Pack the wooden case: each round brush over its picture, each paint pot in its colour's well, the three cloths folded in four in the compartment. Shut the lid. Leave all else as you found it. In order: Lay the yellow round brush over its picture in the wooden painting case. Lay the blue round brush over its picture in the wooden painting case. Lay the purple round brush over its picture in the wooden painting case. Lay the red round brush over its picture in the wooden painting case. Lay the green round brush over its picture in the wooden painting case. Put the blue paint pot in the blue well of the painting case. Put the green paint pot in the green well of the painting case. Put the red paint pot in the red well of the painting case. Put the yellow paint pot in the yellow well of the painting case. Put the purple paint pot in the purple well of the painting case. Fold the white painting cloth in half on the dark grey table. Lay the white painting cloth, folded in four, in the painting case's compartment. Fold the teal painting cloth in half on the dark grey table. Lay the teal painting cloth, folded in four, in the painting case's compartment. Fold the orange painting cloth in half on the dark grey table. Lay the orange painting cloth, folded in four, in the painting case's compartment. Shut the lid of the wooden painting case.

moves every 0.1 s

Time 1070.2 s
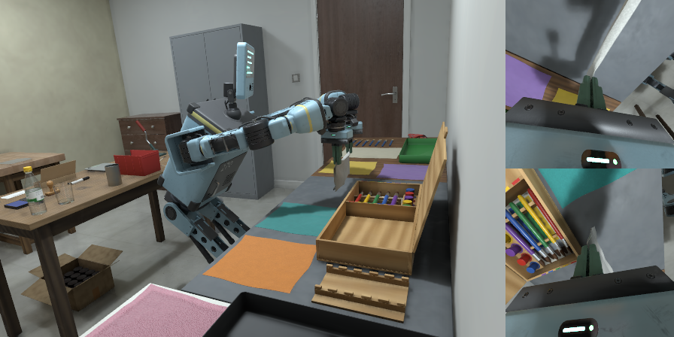C515 R574590578500600500424500565002e500552563 L596591623499600500402499521002e562546691

hold
hold
hold
hold
R500502500 L499502500500500499500
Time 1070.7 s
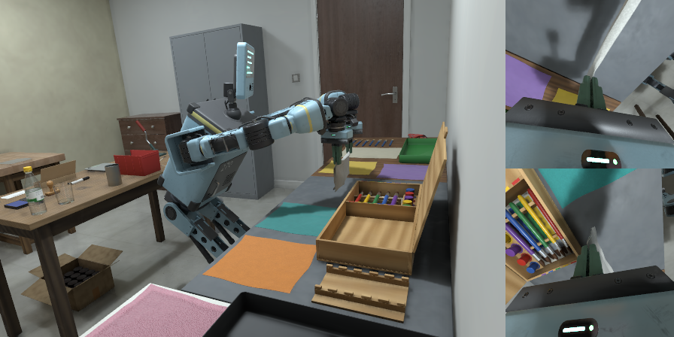C515 R573590578500600500424500565002e500552563 L596591623500600500402499521002e562546691

R498505500499500499500 L498505501500500498500
R496510501499500497500 L496509502499500497500
R495514503498499496500 L494513502498500496500e504500517
R493515503498499496500 L493514503497500495500e504498520
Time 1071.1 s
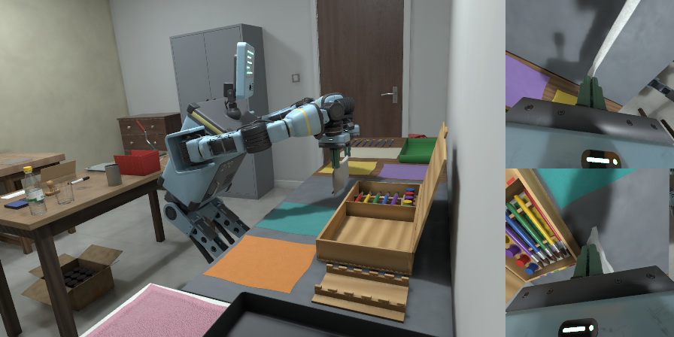C515 R572595579505600497423505564002e497554558 L594596624505600498402505521002e563547696

R492514504498500495500 L492513504497500494500e504499520
R491512504498500494500 L490511504497500494500
R489511505498500494500 L488510505497500494500
R488510505497500494500 L488509505497500494500
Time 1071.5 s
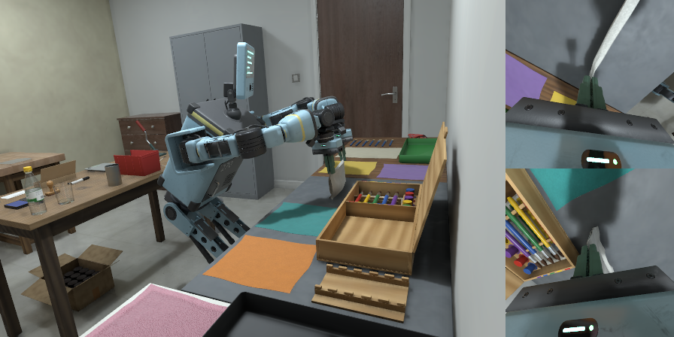C515 R568600581514599493424515564002e492557551 L589601626514599493403516520002e565546705

R488510505497500494500 L488510505497500494500
R488510505498500494500 L489510505497501494500
R489510505498500494500 L489510505497500494500
R489510505497500494500e490499490 L489510505497500494500
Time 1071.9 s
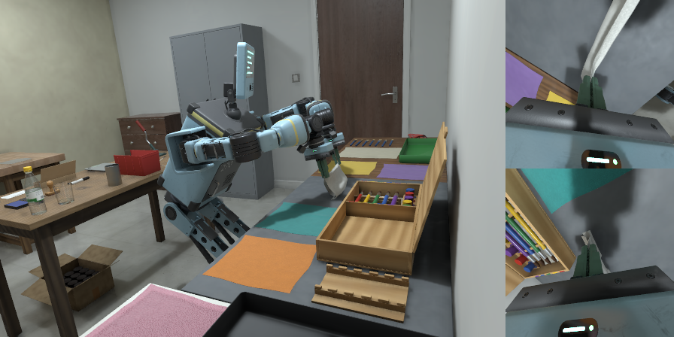C515 R563605583523597489426525563002e488559546 L584605629524596488405525519002e566547711

R489510505497500494500e492500492 L490510505498500494500
R489510505497500494500 L490510505498500494500
R489511504498500494500 L489510504497500494500
R489511504498500494500 L489511504497500495500
